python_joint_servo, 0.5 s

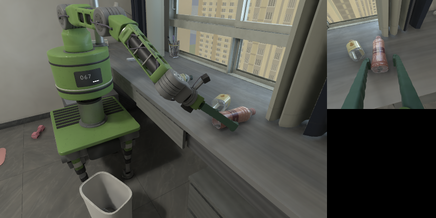R joints -11 84 37 61 58 73, 856 389 838, 10 78 -62, 99 -12 1, 94. Torso joints 12. Camera 1323 -187 1279, -75 45 -49, 52 85 -1
arm.servo_j([-0.184, 1.466, 0.649, 1.072, 1.016, 1.268])
arm.gripper.move(0.094)
torso.move(0.012)

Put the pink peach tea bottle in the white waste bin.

arm.servo_j([-0.170, 1.497, 0.626, 1.138, 1.049, 1.228])
